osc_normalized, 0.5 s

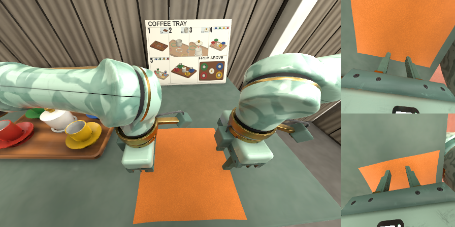R 386 -163 45, -1 0 -100, -100 7 1, 40. L 400 34 44, 1 -1 -100, -100 7 -1, 40. Base. Head -6 46. Camera 272 -8 343, 69 -7 -72, -10 -100 0

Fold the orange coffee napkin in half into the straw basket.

[0.003, 0.000, -0.094, 0.000, 0.000, 0.000, 0.26, 0.006, 0.011, -0.090, 0.000, 0.000, 0.000, 0.26, 0.000, 0.000, 0.000, 0.000, 0.000]
